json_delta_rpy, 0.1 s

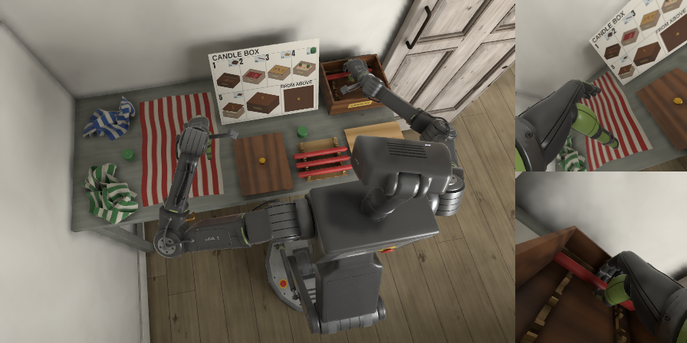R 703 -224 866, 41 0 -91, 91 7 41, 15, tips 15 30 124, 21 61 125, 4 61 125, -13 60 122, -28 59 109. L 371 393 1102, 0 0 -100, -100 0 0, 96, tips 15 12 123, 21 -106 124, 4 -106 125, -13 -107 122, -28 -104 102. Base. Camera -136 302 2052, 36 -5 -93, -18 -98 -2

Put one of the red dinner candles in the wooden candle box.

{"right": {"position": {"x": -0.3, "y": 0.0, "z": -0.4}, "grip": 0.00}}
